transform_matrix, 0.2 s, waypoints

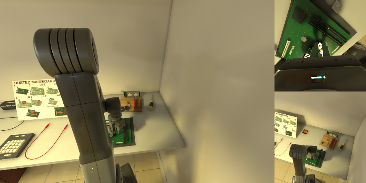R 347 -138 43, 0 0 -100, -95 -31 0, 13. Base. Camera -92 -43 651, 72 -39 -57, -48 -88 0
matrix: 0.311 -0.950 -0.003 0.347 -0.950 -0.311 -0.001 -0.138 0.000 0.003 -1.000 0.043; gripper: 0.013
base: 0.000 0.000 0.000

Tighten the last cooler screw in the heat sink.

matrix: 0.673 -0.740 -0.003 0.350 -0.740 -0.673 -0.001 -0.137 -0.001 0.003 -1.000 0.043; gripper: 0.007
base: 0.001 0.000 0.000
